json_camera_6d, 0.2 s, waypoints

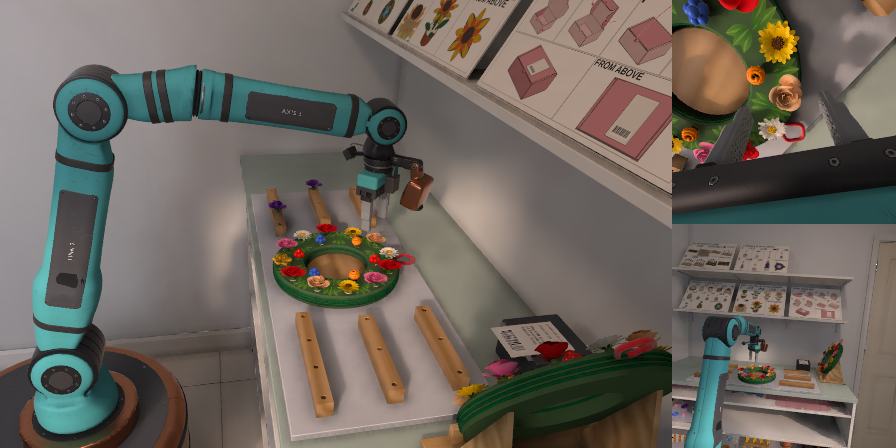R 86 -12 1229, -4 89 46, 51 -38 78, 70. Base. Camera 1499, 4 -89 -46
{"arm": {"position": [0.086, -0.012, 1.229], "rotation": [-0.861, -0.266, 0.434, 0.508, -0.376, 0.775], "gripper": 0.070}, "base": [0.000, 0.000, 0.000]}

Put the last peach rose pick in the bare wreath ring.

{"arm": {"position": [0.082, -0.066, 1.195], "rotation": [-0.863, -0.263, 0.432, 0.504, -0.375, 0.778], "gripper": 0.070}, "base": [0.000, 0.000, -0.001]}
